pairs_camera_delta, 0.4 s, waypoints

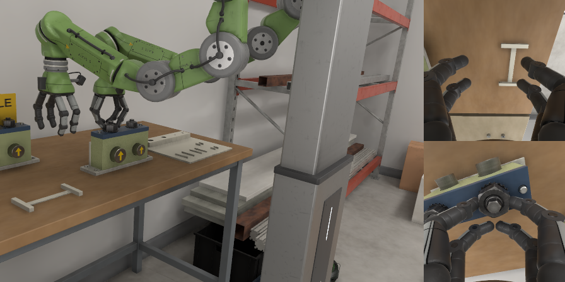R -333 -59 1242, -10 96 27, -77 10 -63, 34, tips 18 -25 147, 18 25 147, -18 9 142, -18 -8 142. L -419 -39 1046, -8 96 25, 82 21 -53, 70, tips 18 43 146, 18 -43 146, -18 -43 146, -18 43 147. Base. Camera 426, 9 -96 -25

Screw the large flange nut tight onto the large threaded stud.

R: position x=+2 y=+0 z=+2 rotation rx=-0.9 ry=+9.0 rz=+2.7 grip=-16 thumb thumb_x=+0 thumb_y=+27 thumb_z=-10 index index_x=+0 index_y=-36 index_z=-16 middle middle_x=+0 middle_y=-18 middle_z=-9 ring ring_x=+0 ring_y=+18 ring_z=-9 | L: position x=+0 y=+0 z=+0 rotation rx=+0.0 ry=-0.3 rz=+0.3 grip=+1 thumb thumb_x=+0 thumb_y=+0 thumb_z=+0 index index_x=+0 index_y=+0 index_z=+0 middle middle_x=+0 middle_y=+0 middle_z=+0 ring ring_x=+0 ring_y=+1 ring_z=+0 | base forward=+0 left=+0 turn_left=+0.0
